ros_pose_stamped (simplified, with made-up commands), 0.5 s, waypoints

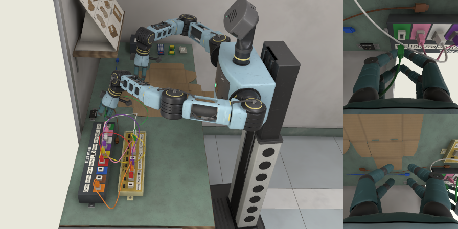R 438 -292 183, 15 -1 -99, 10 99 0, 28, tips 19 -22 131, 19 22 131, -19 22 131, -19 -22 131. L 611 -100 120, 42 -6 -91, 11 99 -1, 5, tips 19 10 130, 19 -11 130, -19 -5 128, -19 4 128. Base. Camera 503 1174 1173, -12 -76 -64, -99 13 4
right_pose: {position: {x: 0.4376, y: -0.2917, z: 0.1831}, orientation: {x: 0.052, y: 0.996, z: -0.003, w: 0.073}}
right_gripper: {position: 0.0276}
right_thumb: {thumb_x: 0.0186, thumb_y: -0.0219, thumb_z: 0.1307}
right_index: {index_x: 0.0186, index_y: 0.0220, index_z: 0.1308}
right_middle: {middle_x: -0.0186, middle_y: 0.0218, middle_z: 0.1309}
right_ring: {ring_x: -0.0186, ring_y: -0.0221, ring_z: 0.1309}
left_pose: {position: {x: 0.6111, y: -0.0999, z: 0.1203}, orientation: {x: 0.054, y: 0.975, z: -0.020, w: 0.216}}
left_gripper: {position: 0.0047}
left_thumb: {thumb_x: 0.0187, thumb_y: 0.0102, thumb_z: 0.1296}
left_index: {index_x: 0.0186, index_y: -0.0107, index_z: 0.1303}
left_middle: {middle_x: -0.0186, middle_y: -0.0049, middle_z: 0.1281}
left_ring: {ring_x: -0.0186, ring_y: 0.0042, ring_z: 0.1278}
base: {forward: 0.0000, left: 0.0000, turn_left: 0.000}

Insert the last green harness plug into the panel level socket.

right_index: {index_x: 0.0186, index_y: 0.0215, index_z: 0.1308}
right_middle: {middle_x: -0.0186, middle_y: 0.0215, middle_z: 0.1311}
right_ring: {ring_x: -0.0186, ring_y: -0.0214, ring_z: 0.1308}
left_pose: {position: {x: 0.6185, y: -0.1050, z: 0.1023}, orientation: {x: 0.054, y: 0.974, z: -0.031, w: 0.217}}
left_gripper: {position: 0.0000}
left_thumb: {thumb_x: 0.0186, thumb_y: -0.0192, thumb_z: 0.1104}
left_index: {index_x: 0.0186, index_y: 0.0323, index_z: 0.0938}
left_middle: {middle_x: -0.0186, middle_y: 0.0318, middle_z: 0.0957}
left_ring: {ring_x: -0.0186, ring_y: -0.0316, ring_z: 0.0959}
base: {forward: 0.0000, left: -0.0001, turn_left: 0.000}
